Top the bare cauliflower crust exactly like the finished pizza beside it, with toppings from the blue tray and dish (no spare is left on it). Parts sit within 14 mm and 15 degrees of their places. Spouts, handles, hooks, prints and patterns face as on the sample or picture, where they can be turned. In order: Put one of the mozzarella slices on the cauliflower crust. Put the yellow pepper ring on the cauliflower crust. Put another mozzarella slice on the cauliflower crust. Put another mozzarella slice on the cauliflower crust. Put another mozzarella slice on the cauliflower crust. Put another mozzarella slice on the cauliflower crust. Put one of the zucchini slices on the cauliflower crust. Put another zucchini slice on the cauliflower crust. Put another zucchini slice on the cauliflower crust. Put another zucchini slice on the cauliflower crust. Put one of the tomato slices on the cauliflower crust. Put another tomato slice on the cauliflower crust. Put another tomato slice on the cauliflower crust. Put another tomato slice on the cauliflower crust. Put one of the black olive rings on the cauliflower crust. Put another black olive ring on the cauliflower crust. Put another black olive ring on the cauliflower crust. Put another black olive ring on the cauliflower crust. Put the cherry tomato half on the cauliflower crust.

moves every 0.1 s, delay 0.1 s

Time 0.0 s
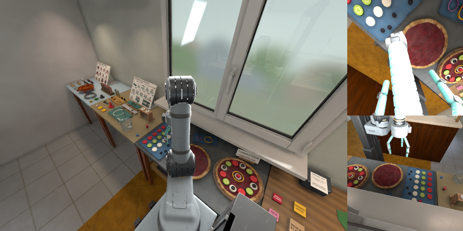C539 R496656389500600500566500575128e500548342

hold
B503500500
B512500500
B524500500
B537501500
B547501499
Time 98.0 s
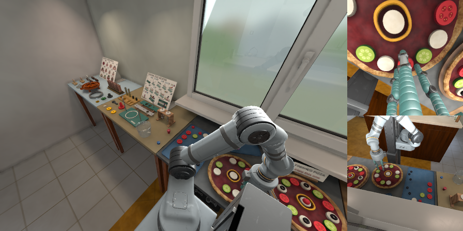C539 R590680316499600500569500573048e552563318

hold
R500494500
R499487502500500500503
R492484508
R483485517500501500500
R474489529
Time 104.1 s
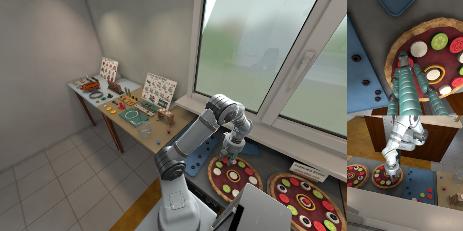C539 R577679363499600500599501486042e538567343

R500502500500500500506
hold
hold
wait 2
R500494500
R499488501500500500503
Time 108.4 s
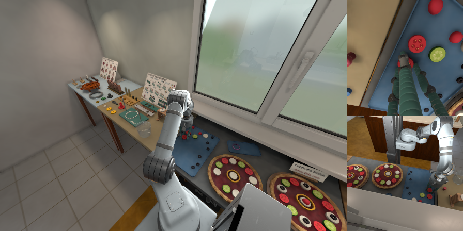C539 R516685418500600500587500550042e501576373

R503478494500508500500
R508474485500515500500
R515477473500518500500
R520484461500518500500
R523491455499518500500
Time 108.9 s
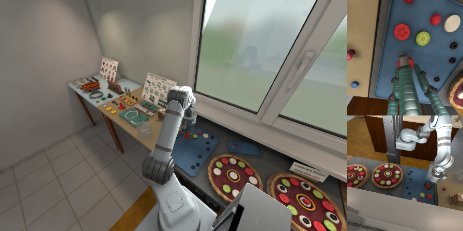C539 R521674409500600501595500530042e501568366

R524496453499518500500e507488472
R524499453499518500500
R524500452499518500500
R524500452499518500500
R525501452499518500500
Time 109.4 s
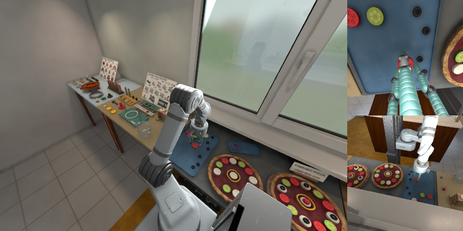C539 R533672384500600501600500497042e505560350

R525501453499518500500
R525500453499519500500
R524500453498518500500
R524500453498518500500
R524502452499518500500
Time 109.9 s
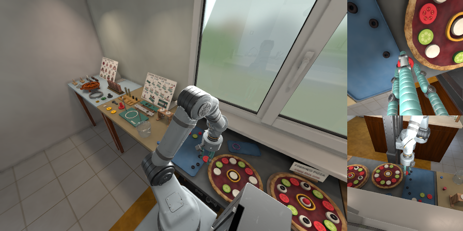C539 R546672359499600501593501463042e512556338

R525502453499518500500
R523504457499518500500
R519506462499518500500
R514509472499517500500
R509512483499515500500
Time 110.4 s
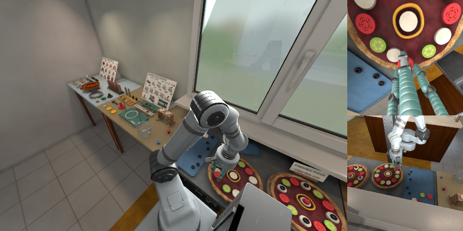C539 R558674336499600501575501434042e521555328

R504512493499509499500
R501511498
R500507500
R500505500500499500506
hold
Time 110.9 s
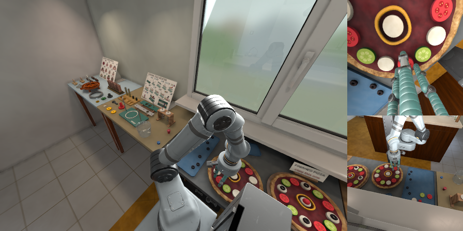C539 R560679333500600500568500426042e526558326

R500501500500500500500
hold
hold
hold
R500495500
R499489501
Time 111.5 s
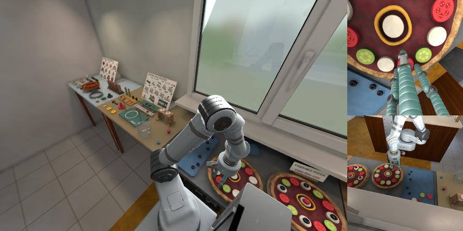C539 R560680333500600500568501426048e527558326

R493485504500502500500
R486485509500504500483
R474488517500506500500
R465492524499509500500
R459496527499511501500
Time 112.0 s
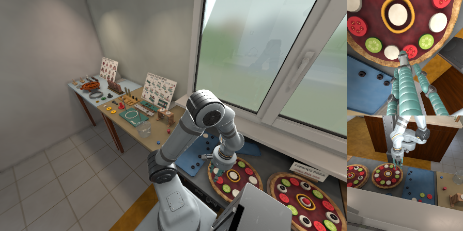C539 R551673338500600500562500422041e518554327

R458499527500512501500
R458503527501512500500
R460507526501511500500
R467513521500509500500
R477518515500507501500
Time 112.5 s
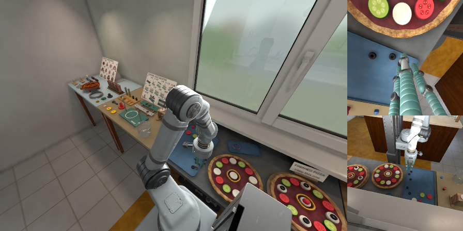C539 R530674352500600500545500411031e503553332

R489517508
R497513503
hold
R500502500
hold
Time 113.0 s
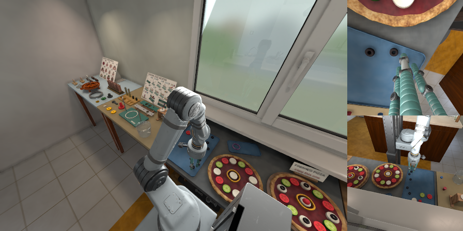C539 R525681355499600500541500409031e504556337

hold
R500503500
R501507500
R501508500
R501506500
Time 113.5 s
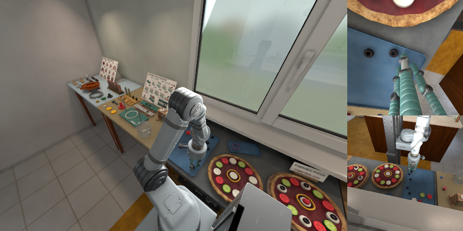C539 R526683355499600500541500409031e505557337

R500504500
R500503500500501500490
hold
R500501500
hold
